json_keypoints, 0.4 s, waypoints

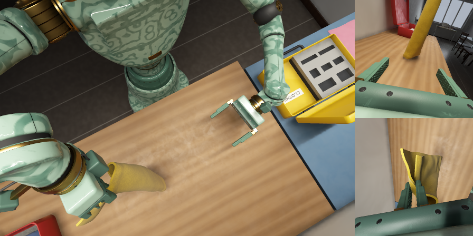R 529 -283 455, 43 -2 -90, -88 -22 -41, 11. L 541 59 182, 8 -98 -20, -100 -9 0, 110. Base. Camera 545 -128 874, -17 10 -98, 51 86 -1
{"right": {"points": [478.0, -280.9, 563.6, 543.1, -279.7, 461.6, 515.6, -286.4, 448.7]}, "left": {"points": [530.6, 176.6, 205.7, 475.9, 53.9, 181.7, 605.4, 65.0, 181.6]}, "base": [0.0, 0.0, 0.000]}

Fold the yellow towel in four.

{"right": {"points": [470.6, -287.8, 575.2, 536.5, -292.2, 474.1, 512.8, -293.1, 462.3]}, "left": {"points": [530.6, 176.8, 205.7, 475.9, 54.1, 181.7, 605.4, 65.2, 181.5]}}
